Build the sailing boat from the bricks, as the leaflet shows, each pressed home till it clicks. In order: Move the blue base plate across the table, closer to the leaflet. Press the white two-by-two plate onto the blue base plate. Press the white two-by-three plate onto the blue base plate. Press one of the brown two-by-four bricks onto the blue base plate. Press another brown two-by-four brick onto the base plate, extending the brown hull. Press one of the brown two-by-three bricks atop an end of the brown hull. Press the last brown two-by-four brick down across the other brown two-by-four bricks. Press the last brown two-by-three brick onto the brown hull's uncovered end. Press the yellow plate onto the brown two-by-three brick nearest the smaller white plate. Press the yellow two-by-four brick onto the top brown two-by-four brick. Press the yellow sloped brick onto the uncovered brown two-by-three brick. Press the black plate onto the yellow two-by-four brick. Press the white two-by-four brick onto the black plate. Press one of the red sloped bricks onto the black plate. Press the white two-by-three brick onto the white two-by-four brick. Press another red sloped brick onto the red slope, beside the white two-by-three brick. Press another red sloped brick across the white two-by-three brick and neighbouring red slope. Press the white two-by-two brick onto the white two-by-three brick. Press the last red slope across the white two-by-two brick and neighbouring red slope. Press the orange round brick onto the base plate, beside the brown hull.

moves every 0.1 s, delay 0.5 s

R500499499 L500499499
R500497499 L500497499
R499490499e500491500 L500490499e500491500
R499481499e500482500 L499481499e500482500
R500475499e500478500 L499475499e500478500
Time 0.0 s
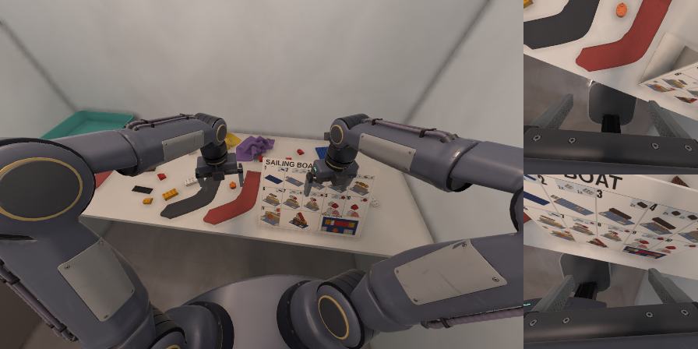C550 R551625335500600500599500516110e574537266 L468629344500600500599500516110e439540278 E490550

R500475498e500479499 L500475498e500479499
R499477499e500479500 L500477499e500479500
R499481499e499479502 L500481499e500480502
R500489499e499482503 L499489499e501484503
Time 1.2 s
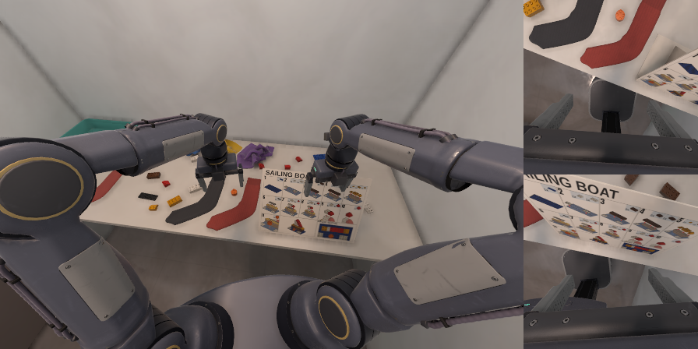C550 R551625335500600500599500516110e574537266 L468629344500600500599500516110e439540278 E490550

B521492456
B526489444
B530487435
B532486431
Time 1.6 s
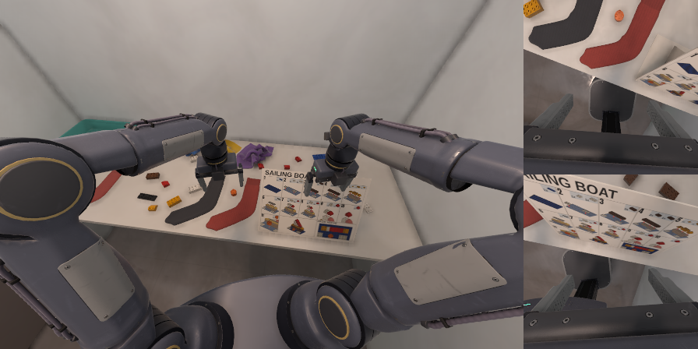C550 R551625336500600500599500516110e574537267 L469629344500600500599500516110e439540279 E490550

B531486433
B529487436
B526489443
B520492456
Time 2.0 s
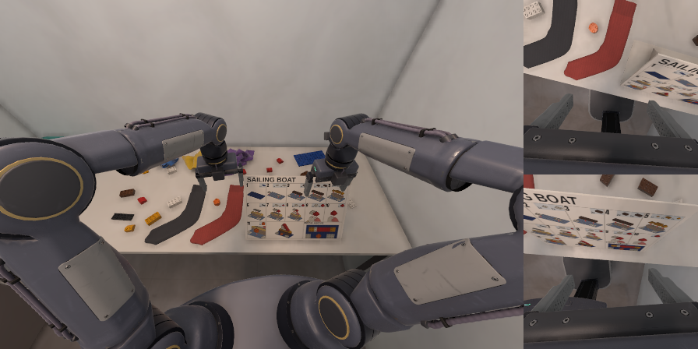C550 R551625335500600500599500516110e574537267 L469629344500600500599500516110e439540278 E490550

B514494470
B506497486
hold
B500500499
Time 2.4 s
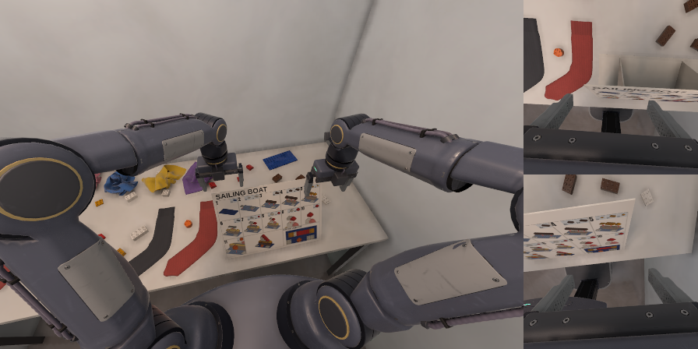C550 R551625335500600500599500516110e574537266 L468629343500600500599500516110e438540277 E490550

B502500497
B503499494
B504499493
B504499492
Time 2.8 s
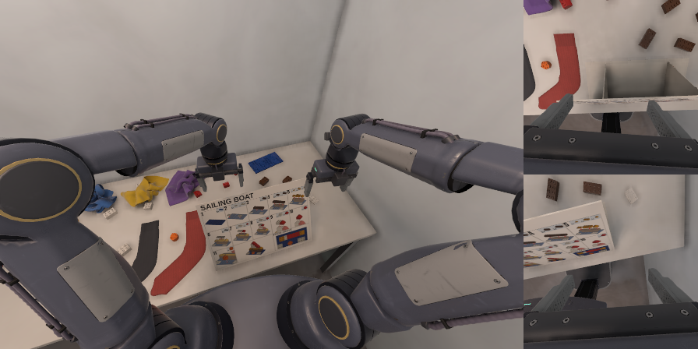C550 R550625335500600500599500516110e574537266 L468629343500600500599500516110e438540277 E490550

B505498490
B505498488
B506498487
B507497486
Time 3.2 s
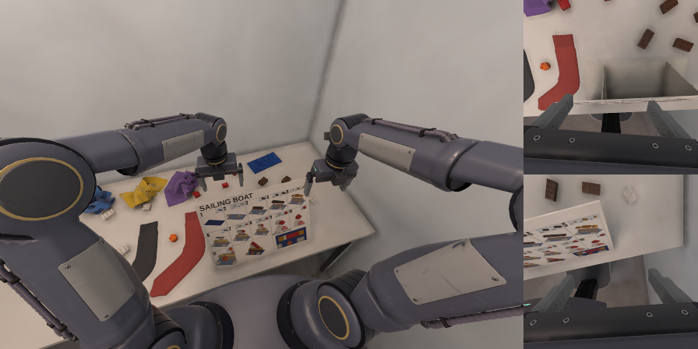C550 R550625335500600500599500516110e574537266 L468629344500600500599500516110e439540278 E490550

B507497485
B507497485
B507497484
B508497483
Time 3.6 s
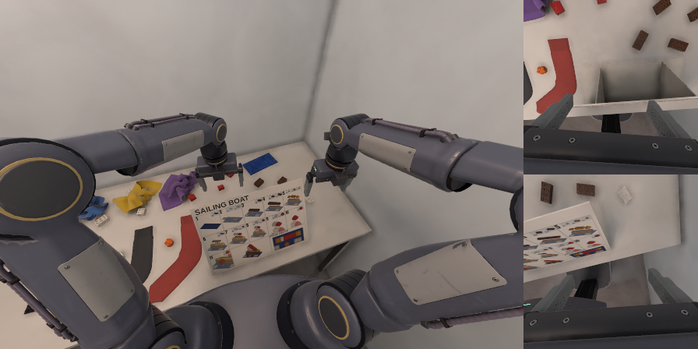C550 R551625335500600500599500516110e574537266 L468629344500600500599500516110e439540278 E490550

B508497483
B508497483
B508497483
B508497482
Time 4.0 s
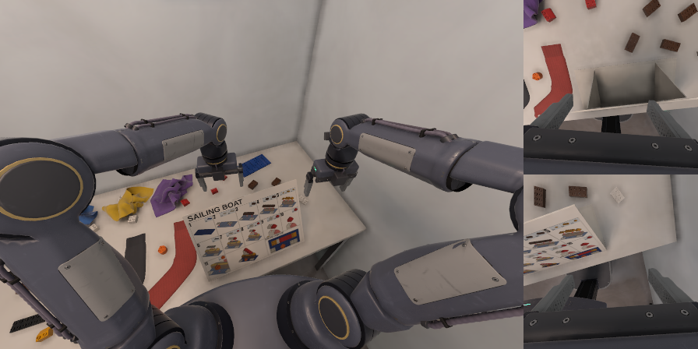C550 R551625335500600500599500516110e574537266 L468629344500600500599500516110e439540278 E490550

B508497483
B508497483
B508497484
B507497485
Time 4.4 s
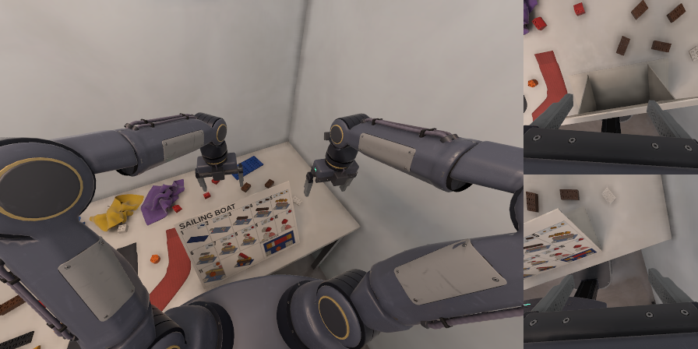C550 R551625335500600500599500516110e574537266 L468629344500600500599500516110e439540278 E490550

B507498486
B506498487
B506498488
B505498489
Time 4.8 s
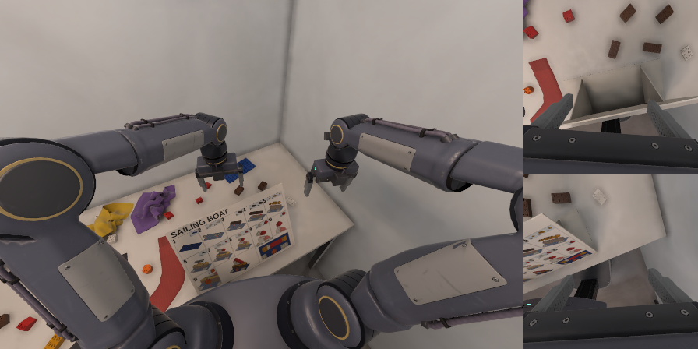C550 R551625335500600500599500516110e574537266 L468629344500600500599500516110e439540278 E490550

B504498491
B503499492
B503499494
B502499496
